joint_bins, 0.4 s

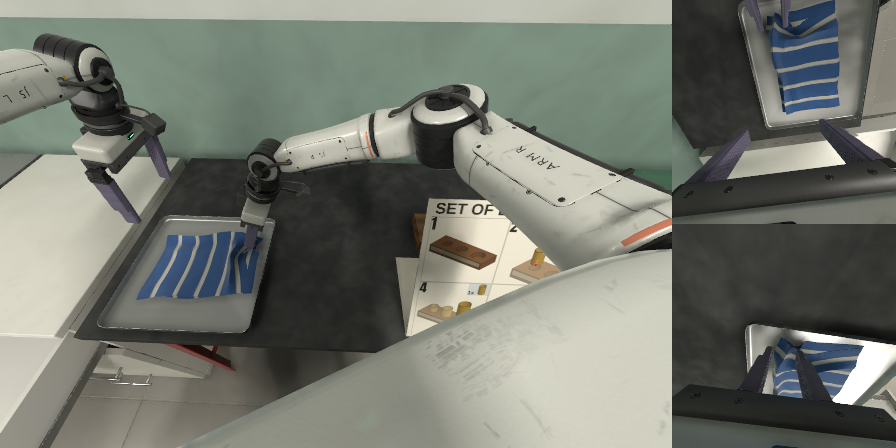R joints 85 10 -110 66 -81 47 -12, 567 34 36, 15 34 -93, -91 41 1, 43. L joints 98 10 -112 40 -81 84 94, 654 209 173, 9 19 -98, -91 41 0, 128. Torso joints 393. Base. Camera 140 -28 555, 57 -23 -79, -38 -93 0

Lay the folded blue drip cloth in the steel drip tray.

125 127 128 125 128 126 126 85 128 128 128 128 128 128 128 255 128 128 128 128
